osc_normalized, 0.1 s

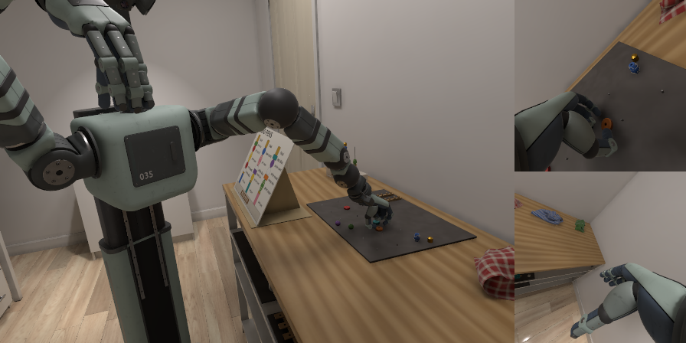R 517 -221 467, 0 0 -100, 100 0 0, 81, tips 13 -10 103, 18 89 104, 3 90 105, -11 90 102. L 467 478 14, 5 -2 -100, -35 -94 0, 15, tips 14 -20 91, 14 -59 92, 6 -36 62, -9 -34 55. Base. Camera 886 -377 482, -70 65 -28, 70 71 -9

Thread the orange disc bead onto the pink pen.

[0.000, 0.000, 0.000, 0.000, 0.000, 0.000, -1.00, 0.000, 0.000, 0.000, 0.000, 0.000, 0.000, 0.000, 0.000, 0.000, 0.000, 0.000, 0.000, -0.003, 0.001, -0.023, 0.000, 0.000, 0.000, 0.62, 0.000, 0.000, 0.000, 0.000, 0.000, 0.000, 0.000, 0.000, 0.000, 0.000, 0.000, 0.000, 0.000, 0.000, 0.000]
